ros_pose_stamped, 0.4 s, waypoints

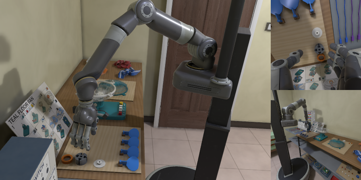R 449 491 141, -1 -1 -100, -6 100 -1, 85, tips 0 -55 176, 30 53 178, 0 53 179, -30 53 178. Base. Camera -50 1240 805, 32 -85 -42, -93 -37 6
pose: {position: {x: 0.4490, y: 0.4915, z: 0.1415}, orientation: {x: 0.032, y: -0.999, z: 0.006, w: 0.003}}
gripper: {position: 0.0848}
thumb: {thumb_x: 0.0000, thumb_y: -0.0554, thumb_z: 0.1759}
index: {index_x: 0.0303, index_y: 0.0532, index_z: 0.1783}
middle: {middle_x: 0.0000, middle_y: 0.0528, middle_z: 0.1786}
ring: {ring_x: -0.0303, ring_y: 0.0527, ring_z: 0.1784}
base: {forward: 0.0000, left: 0.0000, turn_left: 0.000}

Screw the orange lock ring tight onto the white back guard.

pose: {position: {x: 0.5411, y: 0.5322, z: 0.0692}, orientation: {x: 0.157, y: -0.988, z: 0.000, w: 0.003}}
gripper: {position: 0.0855}
thumb: {thumb_x: 0.0000, thumb_y: -0.0550, thumb_z: 0.1759}
index: {index_x: 0.0303, index_y: 0.0535, index_z: 0.1783}
middle: {middle_x: 0.0000, middle_y: 0.0528, middle_z: 0.1785}
ring: {ring_x: -0.0303, ring_y: 0.0531, ring_z: 0.1784}
base: {forward: 0.0002, left: 0.0000, turn_left: 0.000}
